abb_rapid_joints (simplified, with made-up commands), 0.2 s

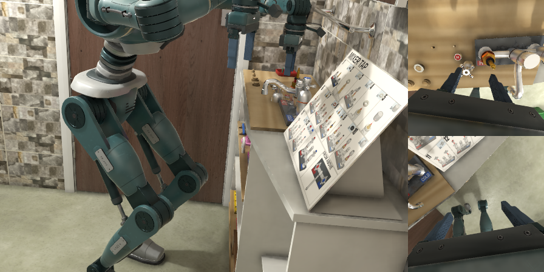R joints 91 37 -72 112 -82 107 -104, 397 -125 969, 0 0 -100, 0 -100 0, 110. L joints 81 55 -77 107 86 -96 56, 446 254 875, 0 0 -100, 9 -100 0, 62. Torso joints 303. Base. Camera 751 -1168 1204, -36 85 -38, 91 41 7
T_ROB_R: MoveAbsJ [90.8,36.7,-72.1,111.7,-82.4,106.8,-103.8], v10, fine, tool0;
T_ROB_R: g_MoveTo 110.0;
T_ROB_L: MoveAbsJ [80.8,55.3,-77.3,106.6,86.4,-96.1,55.7], v10, fine, tool0;
T_ROB_L: g_MoveTo 62.5;
Set_torso [302.7];
Set_base [0.0,0.0,0.0];

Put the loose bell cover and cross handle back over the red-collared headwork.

T_ROB_L: MoveAbsJ [80.1,56.1,-76.9,107.4,86.3,-96.1,65.0], v40, fine, tool0;
